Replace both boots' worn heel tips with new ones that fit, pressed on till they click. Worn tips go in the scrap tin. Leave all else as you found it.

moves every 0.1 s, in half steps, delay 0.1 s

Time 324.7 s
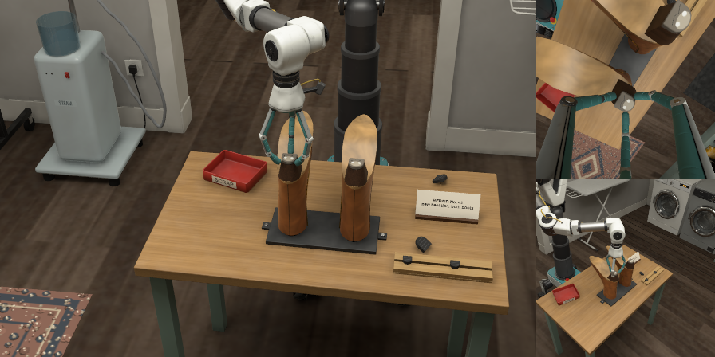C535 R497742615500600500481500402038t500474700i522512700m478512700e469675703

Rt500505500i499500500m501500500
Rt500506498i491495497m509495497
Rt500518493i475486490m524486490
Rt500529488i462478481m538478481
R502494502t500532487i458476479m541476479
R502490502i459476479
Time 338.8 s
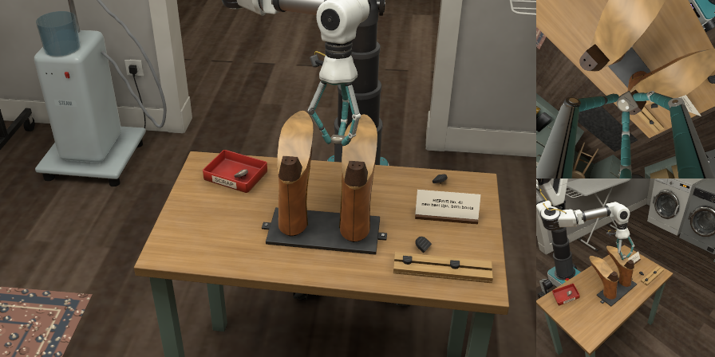C535 R524730617499598481600502509030t500479699i519511700m482511699e470666700

R382488625458570480500t500518494i475485490m522487491
R378488625467574477500i477485491m521487492
R375490618477578475500m521488492
R376502612487580476500t500517495
R377518606498580482500
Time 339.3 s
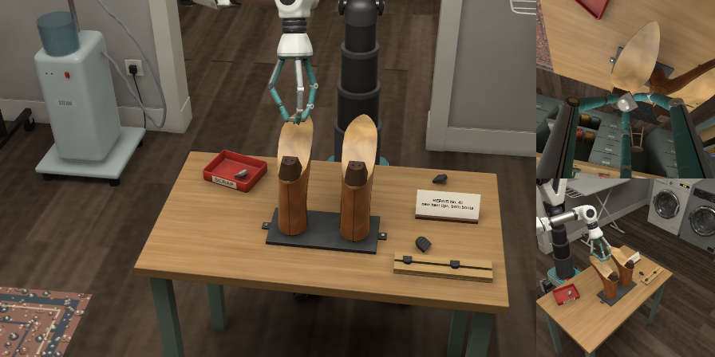C535 R500728638497591458592486462030t500479699i519511699m482511699e438674727

R385544604508576487500
R396568601513570494500
R408588599516564500500t500511497i484490494m513491495e468508570
R416604596520560505500
R425614593521556509500i483489494
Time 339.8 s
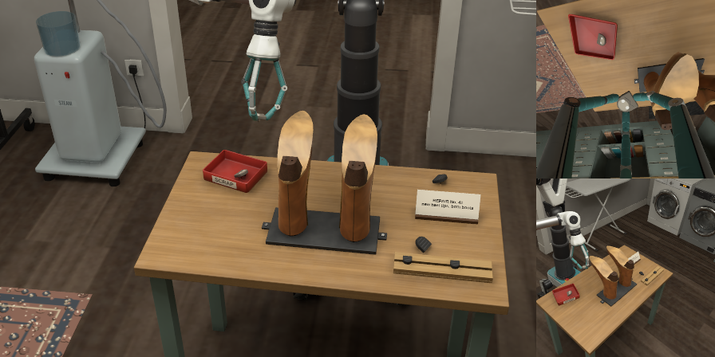C535 R477740658485593467562483423030t500479699i519511699m482511699e426676747

R431620590520552513500
R434626586520548515500
R438630584518546517500
R441634581518544519500
R445640577515542520500e518548513
